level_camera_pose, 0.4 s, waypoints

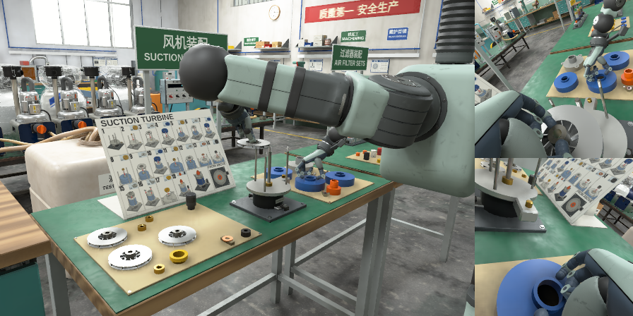R 263 390 1173, -5 91 -42, -99 -1 11, 27, tips 13 12 91, 13 67 91, 5 37 62, -8 34 56. L 50 208 950, 42 91 0, -1 0 -100, 9, tips 14 -24 91, 15 -53 92, 5 -38 53, -8 -36 47. Base. Camera 416, 0 26 97, 100 -1 0
R566597543495591458401499511027t500500500i500500500m500500500r500500500 L512552488542591500499500400009t500500500i500500500m500500500r500500500 B500500500

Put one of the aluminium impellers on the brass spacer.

R566598543495591458401499511027r500501499 L525552501542591501500501400000t501488495i502512494
